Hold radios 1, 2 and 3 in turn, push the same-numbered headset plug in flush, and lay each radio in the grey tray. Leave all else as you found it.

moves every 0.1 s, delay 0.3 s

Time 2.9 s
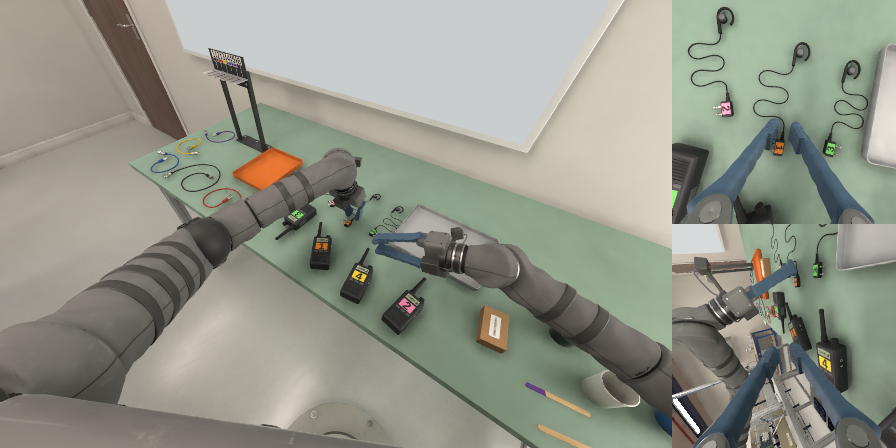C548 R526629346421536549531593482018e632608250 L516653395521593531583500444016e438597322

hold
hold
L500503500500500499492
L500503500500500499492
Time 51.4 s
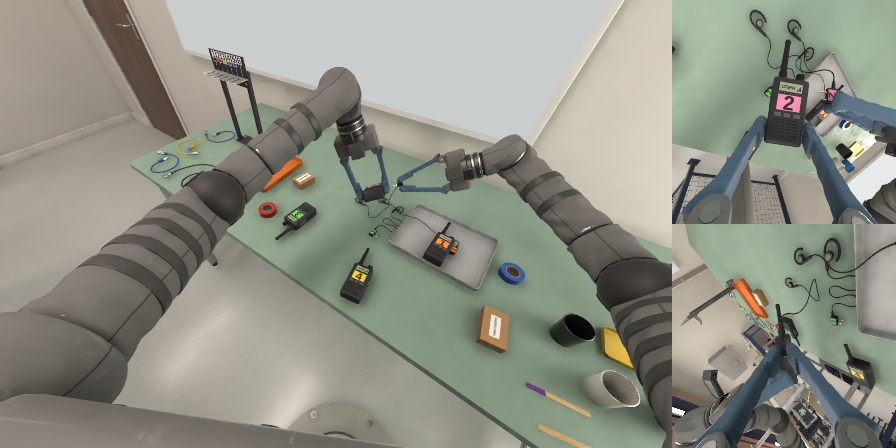C548 R546616389416549523529577443008e615589292 L527616380536592483593463497053e449576329

hold
hold
hold
R498500500501500500500
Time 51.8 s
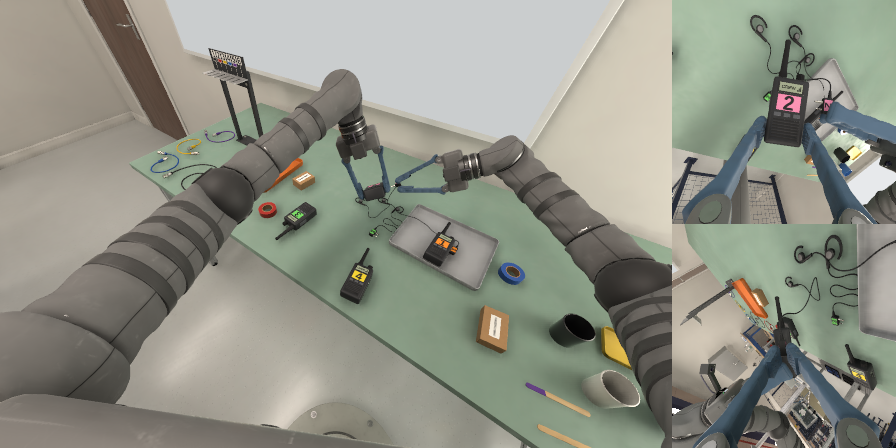C548 R545617389416549523529577443008e615589292 L528618382536592483593464498053e453575329

R495499501
R493500501501500501500
R492501500
R493502500
R494502500
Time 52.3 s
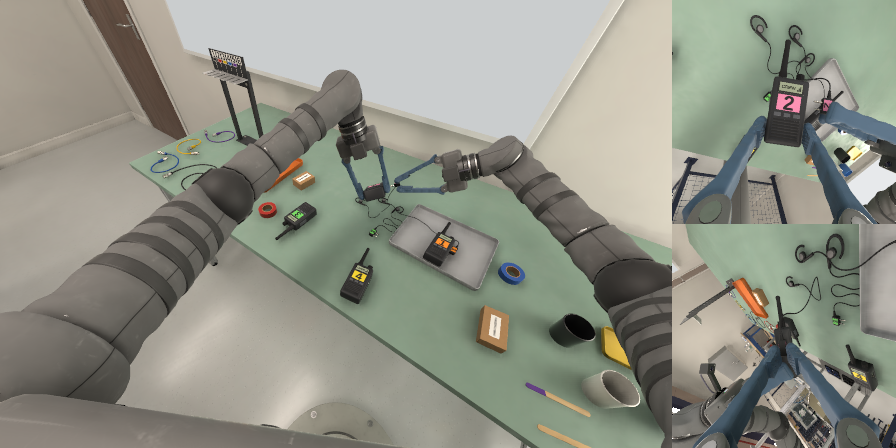C548 R544617389416548523529577444008e614589292 L528618382535592483593464498053e453575329

R495502500
R495502500 L501499500
R494503500
R493503500 L501498500500500499500
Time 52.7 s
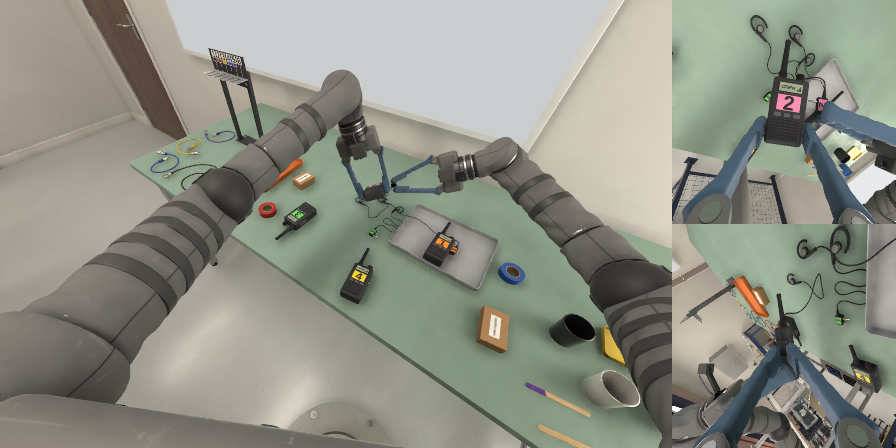C548 R542617389415548523528578444008e614590292 L528618382535592483593464498053e453575329

R493503499 L502498499
R492502499
R494502499
hold
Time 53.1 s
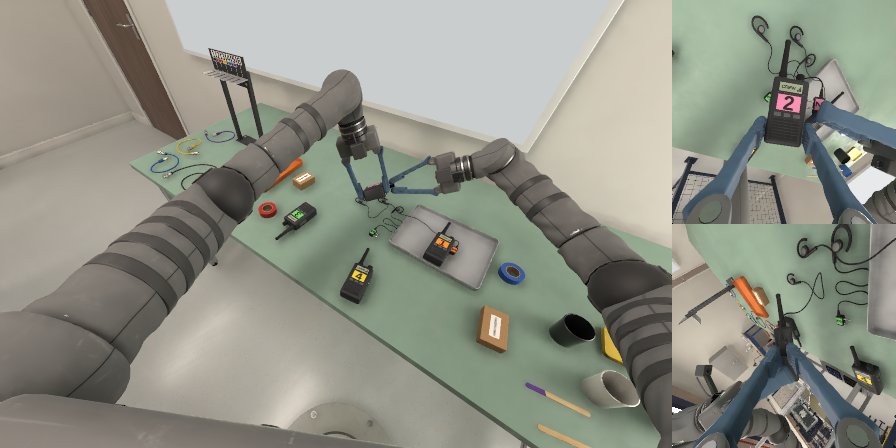C548 R540618389415548524528578444008e613591292 L528618382535592483593464499053e453575329

L503498499501501499500
hold
hold
hold
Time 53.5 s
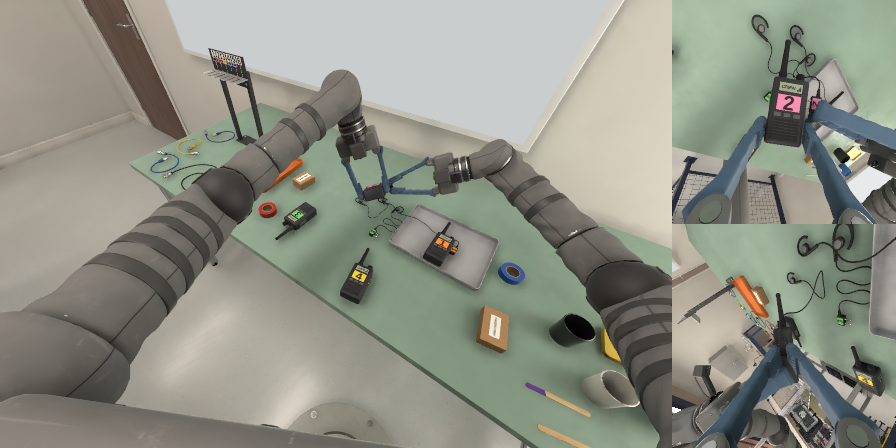C548 R539618389416548524528578444008e613591292 L528618382535592483593464499053e453575329

R495501500 L504497499501501498500
R494502500499499500500 L506496499501502497500
R493503500499498501500 L507496498
R492503499 L508495497501503496500
R491504499 L509495496
R490504499499498501500 L509494496
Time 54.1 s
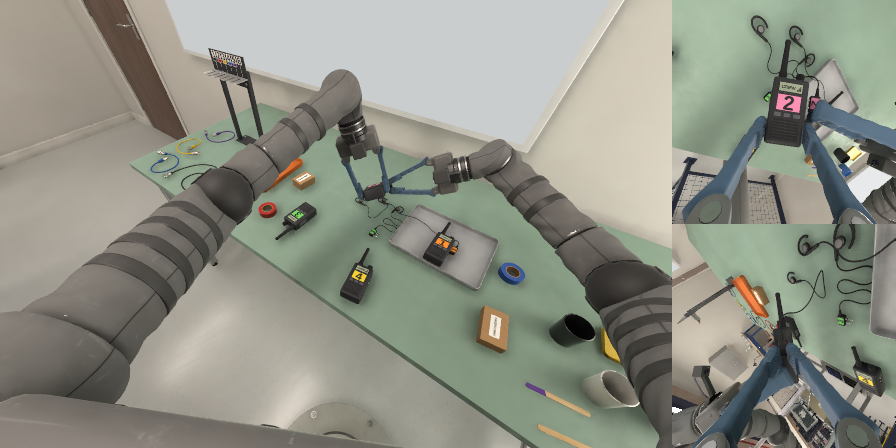C548 R539618389415548524528578444008e613591292 L528617382536592483593464499053e453575329

L510494496500503496500
R491504500499497502500
R491504500499497502500
R492503500499497502500
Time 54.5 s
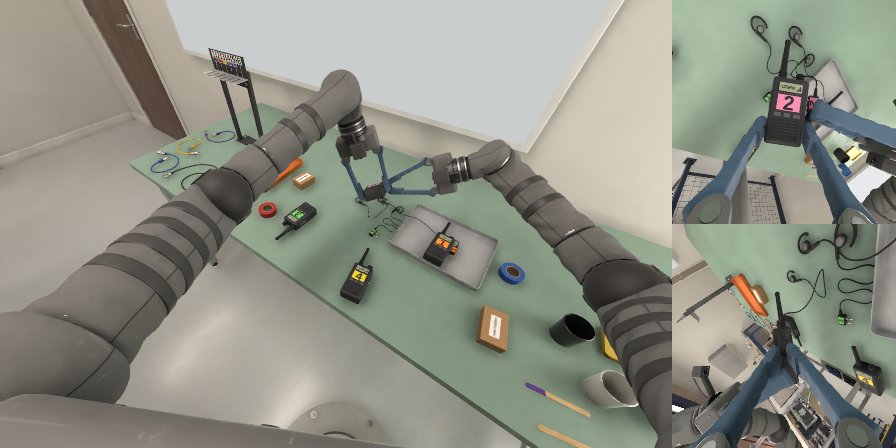C548 R539619389415547523528578444008e612591293 L528617382536592484593463499054e453575329

R491503500499498501500
R491503499500500500500 L507495497
R493502499500501499500 L505497498501503497500
R495501499500501499500 L503498498501502498500
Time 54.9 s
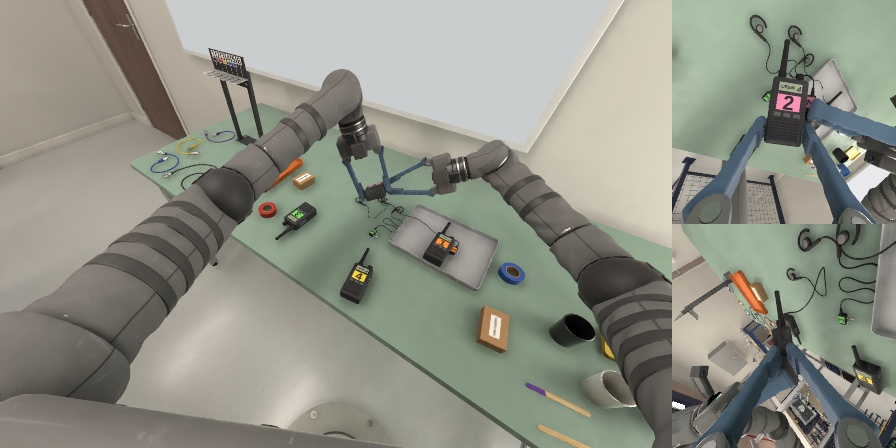C548 R538619389414546520528578444008e611591294 L528617382536592483593463499054e453575329

R499499499500501499500 L500500500500501500500
R501498500 L497502501500499502500
R502498500 L497503501
L496503501
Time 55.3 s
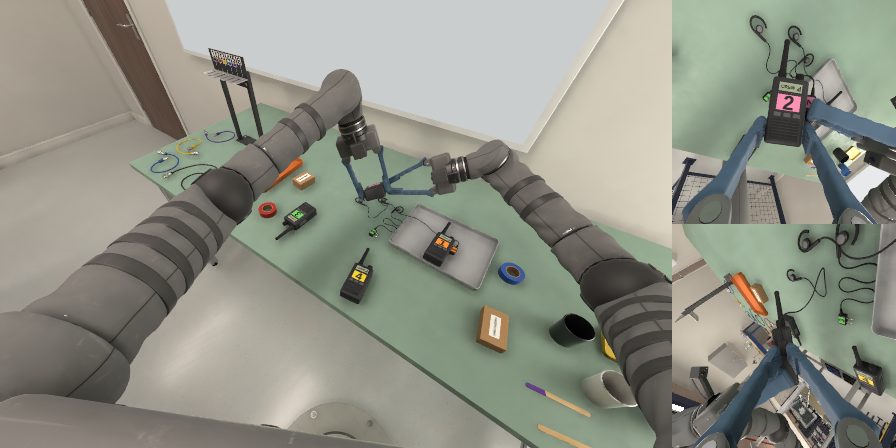C548 R538619389415547522529578444008e611591293 L528617382536592484593463499053e453575329

R502498500
hold
hold
R501499500500500500510 L499501500500500501500
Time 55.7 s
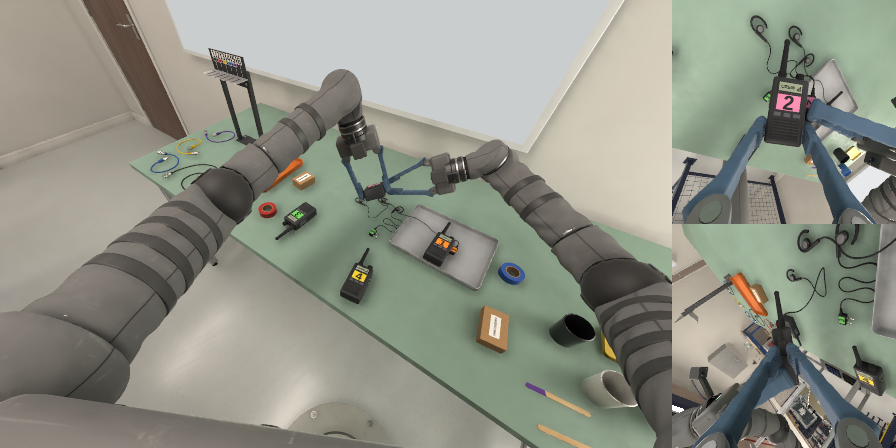C548 R538619389415547522529578444008e611591293 L528617382536592484593463499053e453575329

R499500500 L501500500500500500500
hold
L502499499
L502499499
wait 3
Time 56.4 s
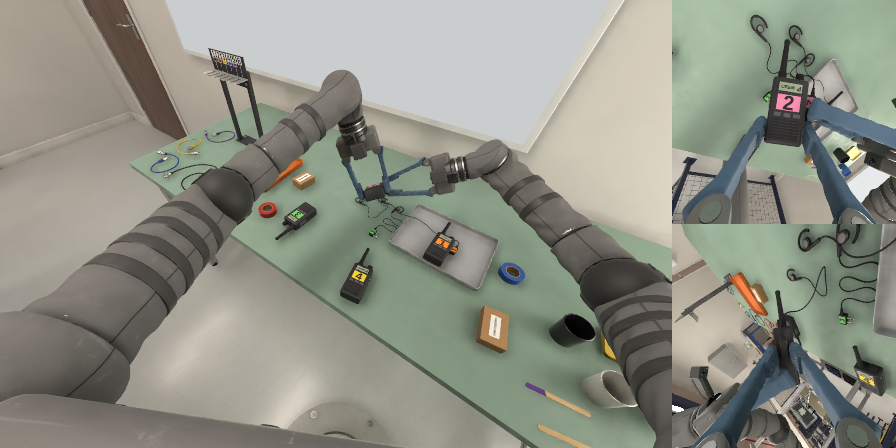C548 R537619389415547522529578444018e611591293 L528618381536592483593464499053e453575329

hold
R507496498 L499498499
R516490496 L498497497
R528479493 L503497491501501499500
R536471491 L514498484502502500500
R540465490 L531501474506505500500
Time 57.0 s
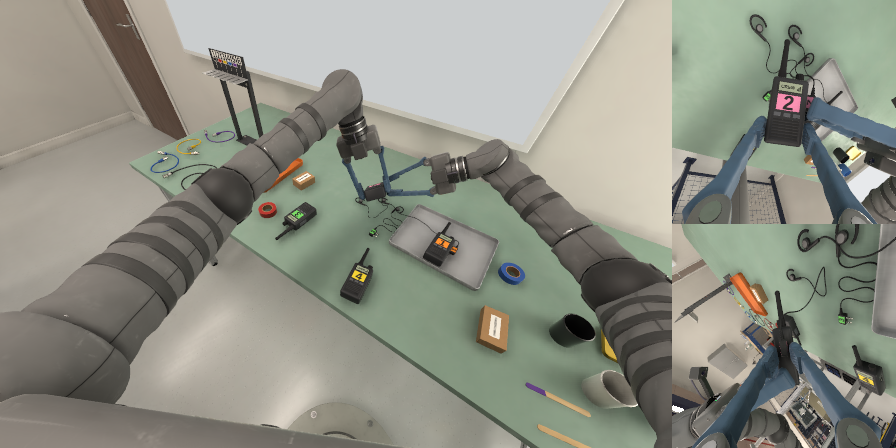C548 R538618389415547522529578444018e611591293 L528617381536592483593464499053e453575329

R538465490500500500500 L546504467512509500500
R528474492 L555507463517513500500
R517484495 L559509463520515501500e525521490
L559511464522516502500
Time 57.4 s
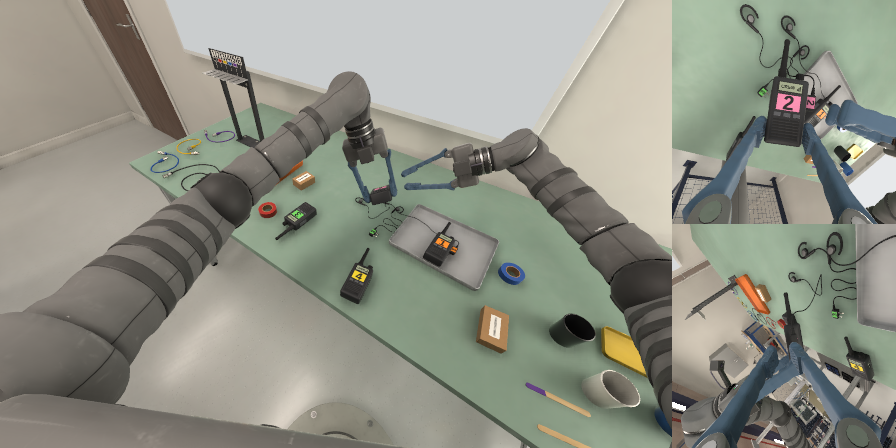C548 R550609386415547523529578444018e618587290 L533617376535593486593464495053e452577329

L559513465523517503500
L558514466524517504500
L558516467523517504500
L558519467522517505500
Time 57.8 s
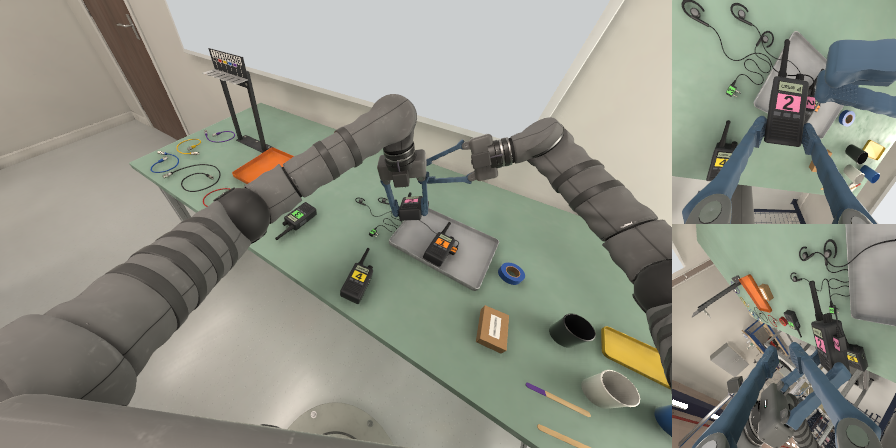C548 R555604385415548522529578444018e622583288 L552620364532595501591469472053e459583326

L558522467521516506500
L556528468519514506500
L552534470516511506500
L541538477510507504500
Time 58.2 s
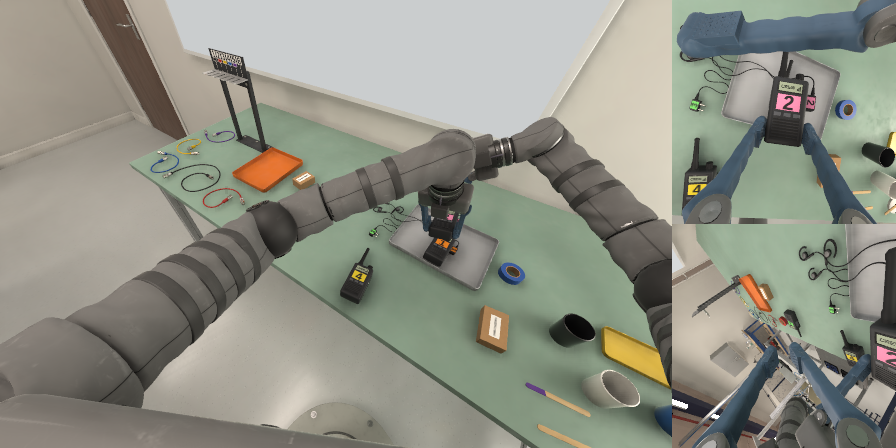C548 R555604385415548522529578444018e622583288 L571626353529594520584485448053e472586321

L528540484
L515538492502502500500e511508489
L506534497e502504497
L501530499e499503500
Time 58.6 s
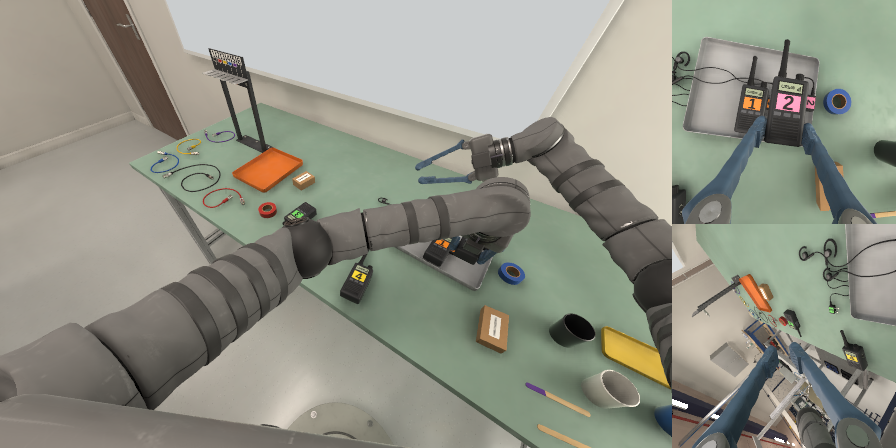C548 R555604385415548522529578444018e622583288 L587637344526591531578499438053e487588312

L499525500
L499519500
L499513500
hold
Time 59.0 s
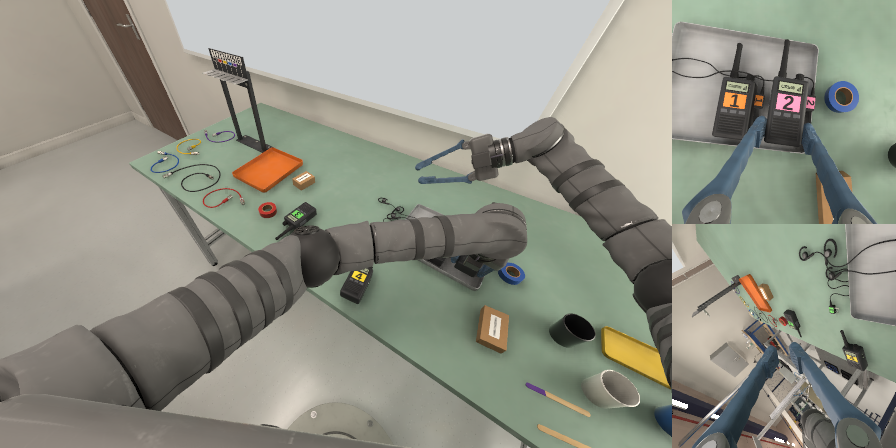C548 R555604385415548522529578444018e622583288 L590647342526591532577500437053e490590309

hold
hold
hold
L500500500500500500510
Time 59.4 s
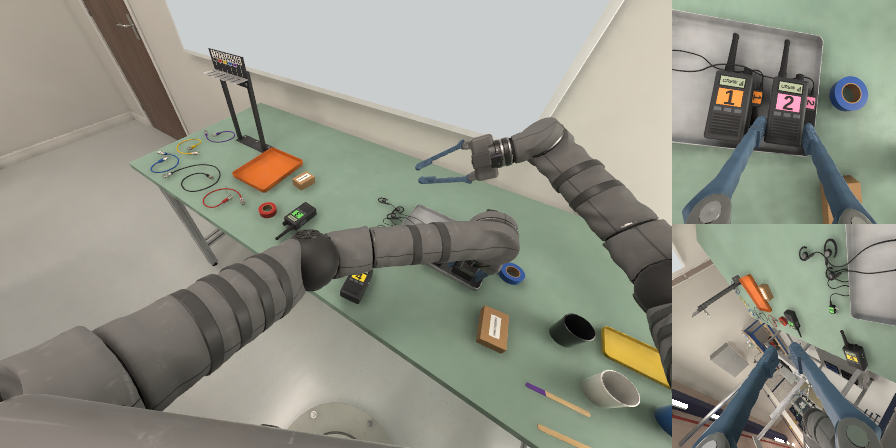C548 R555604385415548522529578444018e622583288 L590653342527591532577500437053e490592309

L500499500500500500508
hold
hold
hold
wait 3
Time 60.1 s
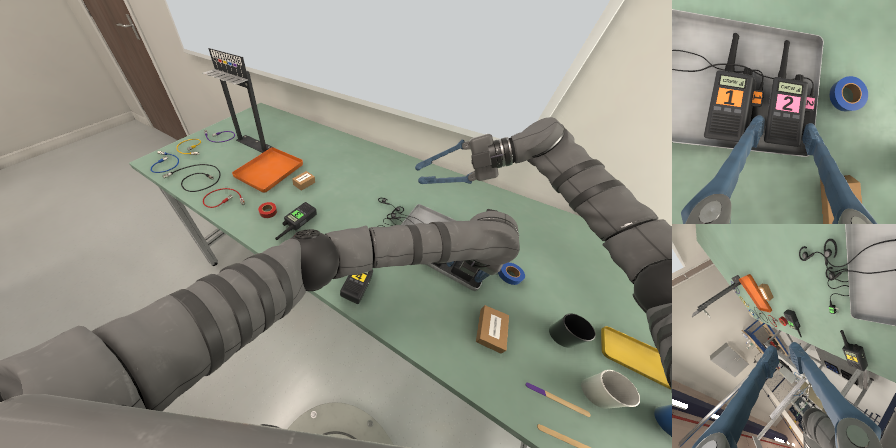C548 R555604385415548522529578444018e622583288 L590652342527591532577500436062e490592309

hold
R500500500499501501500 L500493500
R501499500496502502500 L500484501
R501498500489505504500 L498472502
R502497499480509507500 L494465505
R503496499470512510500 L486463511
R504495498463515512500 L477465518500500501460
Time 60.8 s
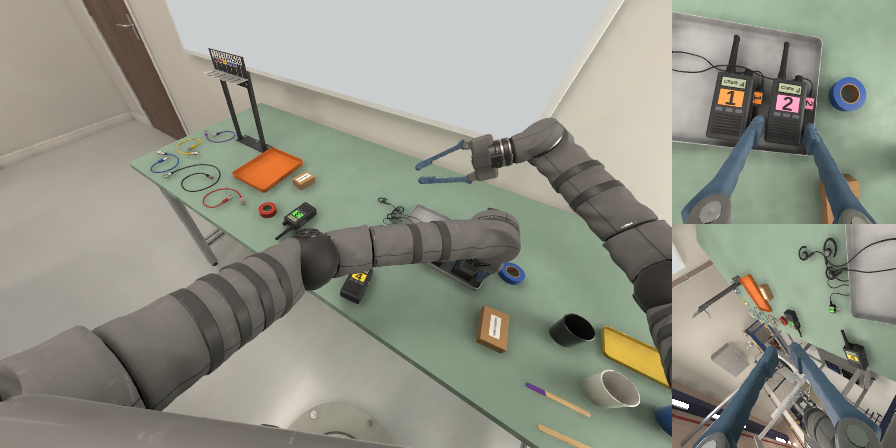C548 R555604385415547522528577443018e622583288 L590651342527591532577500436062e490591309

R504494499459516513500 L469471525500500501460
R505493498457517513500 L463477529500500501460
R505493499456516512500 L459483532499500501500
R505494498456515512500 L457488534e463494519
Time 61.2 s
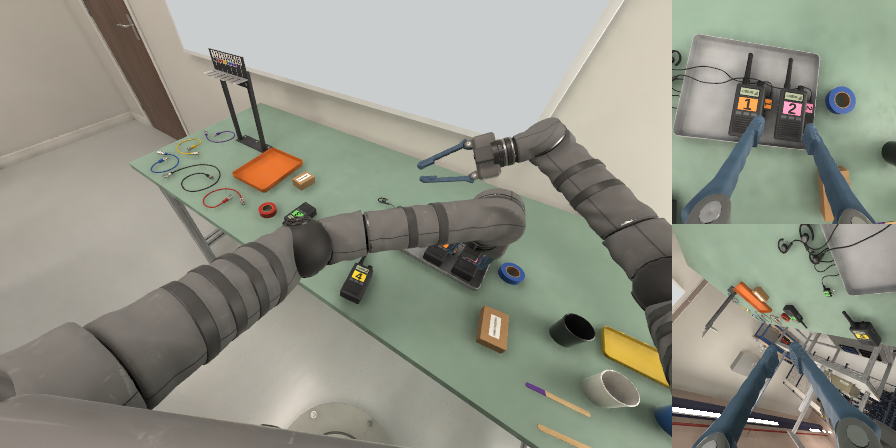C548 R556603384413545520513559421018e622583289 L586639345527591532577500436062e486587313

R504494498456515511500 L454492535499501501468
R505494498455515510500 L453496537499501501500
R505494498455514510500 L451500538499501502500
R504494498454513510500 L449505540
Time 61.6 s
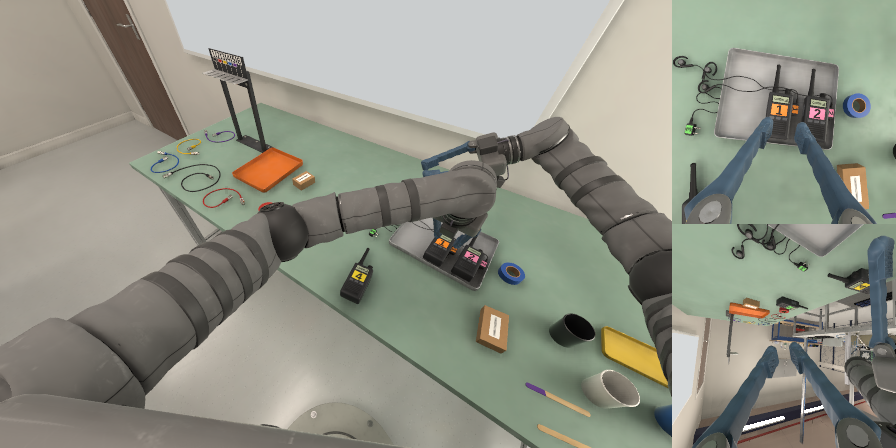C548 R558601384410540515490515402018e620581291 L574633355526591532577500436022e475585320

R504494498454513509500 L446511542499501502500
R504493499455512508500 L445519543
R505494499459510507500 L447531541
R504496499466508506500 L453540537499500501500
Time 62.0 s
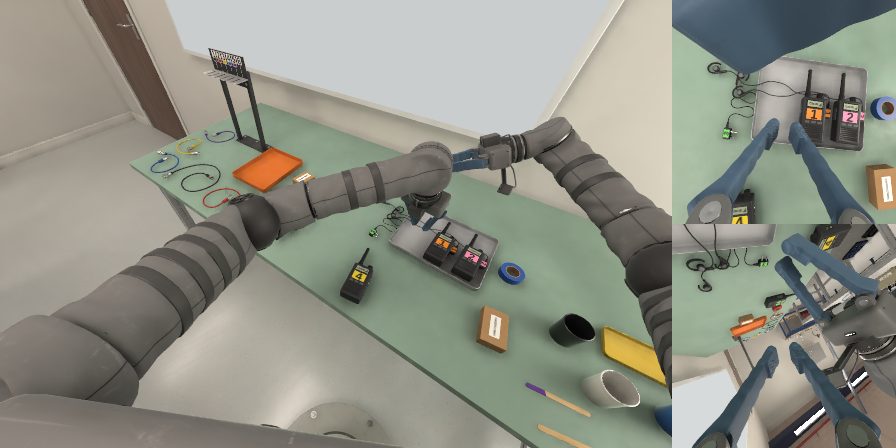C548 R559599383407536511477470407018e619579293 L560632366525592531576500436016e462585324

R502497499478505504500 L465542527
R501499499488503502500 L478538517
L490527508
R500500500 L496518503
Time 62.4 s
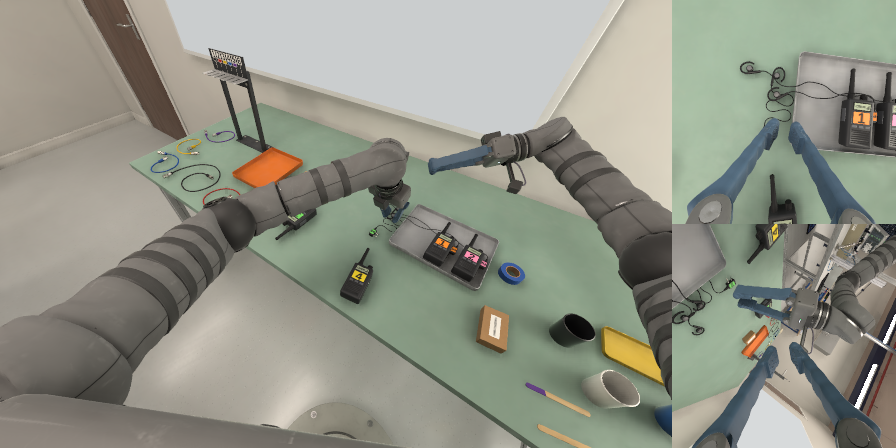C548 R561597383405531506472425440018e617577295 L541640381524592529576500435016e451589325

hold
hold
L500501500
hold
